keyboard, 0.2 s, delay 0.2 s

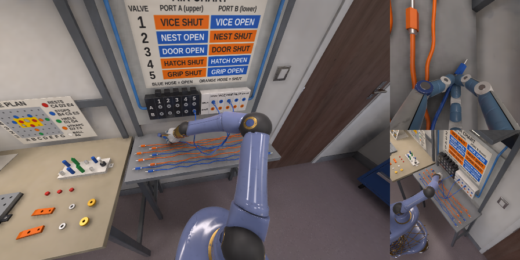R -175 598 605, -52 71 47, 31 -36 88, 2, tips 0 -8 148, 6 4 148, -10 7 148. Base. Head -10 41. Camera 617, 0 66 75, 100 0 0

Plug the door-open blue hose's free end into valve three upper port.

> d2 r14 s2 x2
